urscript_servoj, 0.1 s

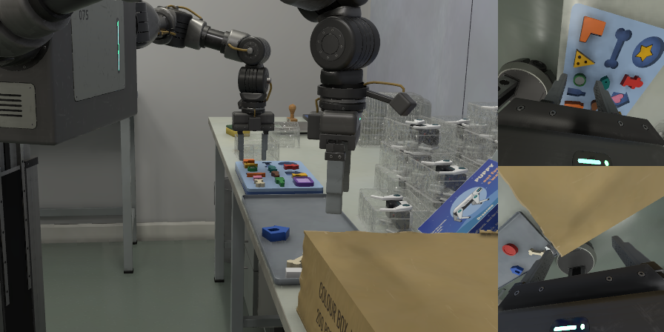R joints 110 22 -114 87 -75 19 154, 581 -206 204, 0 0 -100, 0 -100 0, 110. L joints 96 98 -110 100 -76 -3 20, 273 657 64, 0 0 -100, 95 32 0, 51. Torso joints 687. Camera 656 -1138 452, -21 95 -22, 98 22 2
servoj([1.9146, 0.3791, -1.9848, 1.5099, -1.3087, 0.3350, 2.6798]) # right
rq_move(0) # right
servoj([1.6756, 1.7119, -1.9266, 1.7401, -1.3224, -0.0578, 0.3523]) # left
rq_move(137) # left
set_torso([0.687])

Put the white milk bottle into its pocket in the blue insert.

servoj([1.9144, 0.3794, -1.9850, 1.5093, -1.3084, 0.3351, 2.6790]) # right
servoj([1.6481, 1.6420, -1.9223, 1.9274, -1.3138, -0.0991, 0.6019]) # left
